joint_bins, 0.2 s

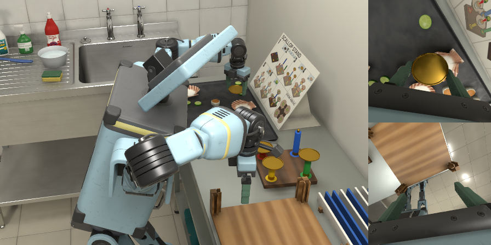R joints 12 134 32 124 136 -80 46, 333 -274 1190, 0 0 -100, 0 -100 0, 110. L joints 101 90 -82 88 90 -89 -132, 382 627 983, 1 0 -100, 77 -64 1, 75. Torso joints 457. Base. Camera 205 -1320 2092, -3 83 -55, 100 2 -1

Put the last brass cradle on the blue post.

128 128 128 128 128 128 128 255 130 119 136 146 126 119 145 159 128 128 128 128
